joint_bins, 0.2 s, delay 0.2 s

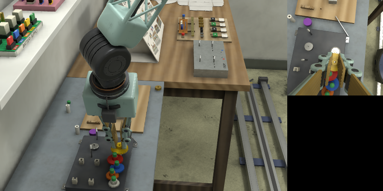R joints -12 33 114 -30 41 126, 700 30 81, 0 -33 -94, -100 0 0, 14. Torso joints 28. Base. Camera 542 870 759, 9 -84 -53, -99 -10 0

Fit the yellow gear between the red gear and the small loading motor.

128 129 128 127 127 129 0 128 128 128 128
